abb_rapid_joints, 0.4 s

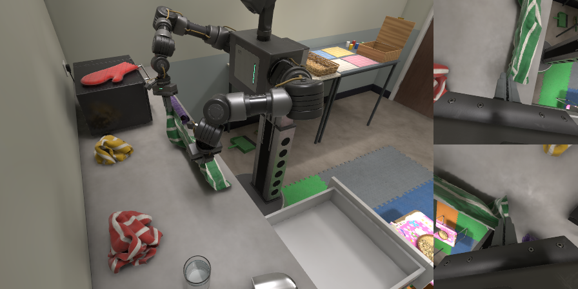R joints 113 13 -109 97 -61 22 140, 522 -40 1104, -1 21 -98, 62 -77 -17, 2. L joints 120 55 -125 96 -61 35 -134, 521 360 1103, -1 -42 -91, -100 0 1, 2. Torso joints 807. Camera 766 1016 1739, -33 -70 -63, -90 43 0
T_ROB_R: MoveAbsJ [112.7,12.7,-108.7,97.2,-60.8,21.6,140.1], vmax, fine, tool0;
T_ROB_R: g_MoveTo 1.9;
T_ROB_L: MoveAbsJ [120.4,54.7,-125.0,96.5,-60.7,35.0,-133.8], vmax, fine, tool0;
T_ROB_L: g_MoveTo 1.9;
Set_torso [807.3];

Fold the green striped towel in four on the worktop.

T_ROB_R: MoveAbsJ [110.4,10.1,-112.8,88.5,-58.6,22.8,134.1], vmax, fine, tool0;
T_ROB_R: g_MoveTo 0.2;
T_ROB_L: MoveAbsJ [115.2,49.8,-125.7,87.2,-57.7,36.6,-137.2], vmax, fine, tool0;
T_ROB_L: g_MoveTo 0.0;
